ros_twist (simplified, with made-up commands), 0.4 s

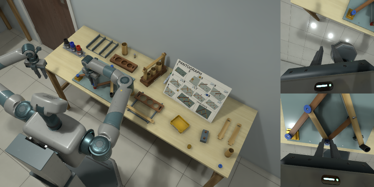R 571 178 62, 0 0 -100, -13 -99 0, 23. L 390 463 203, 0 1 -100, 35 -94 -1, 36. Base. Camera -230 -610 1534, 50 24 -83, 44 -90 0

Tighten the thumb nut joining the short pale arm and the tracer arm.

right_twist: {linear: {x: 0.000, y: -0.002, z: 0.000}, angular: {x: 0.00, y: 0.02, z: -2.12}}
right_gripper: {position: 0.012}
left_twist: {linear: {x: 0.000, y: 0.000, z: 0.000}, angular: {x: 0.00, y: 0.00, z: 0.00}}
left_gripper: {position: 0.036}
cmd_vel: {linear: {x: 0.000, y: 0.000}, angular: {z: 0.000}}
